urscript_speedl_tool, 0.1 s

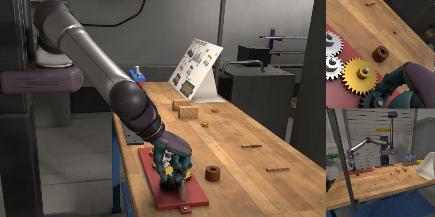R 33 399 697, 0 100 0, 92 0 38, 14, tips 15 31 124, 23 59 126, 6 60 125, -10 43 56, -22 42 51. Base. Camera 447, 1 31 95, 100 -4 0

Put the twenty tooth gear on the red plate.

speedl(in_tool([-0.001, -0.001, 0.019, 0.00, 0.00, 0.00]), a=5)
rq_move(255)
set_thumb([0.000, 0.000, 0.000])
set_index([0.000, 0.000, 0.000])
set_middle([0.000, 0.000, 0.000])
set_ring([0.000, 0.000, 0.000])
set_little([0.000, 0.000, 0.000])
set_base([0.000, 0.000, 0.00])
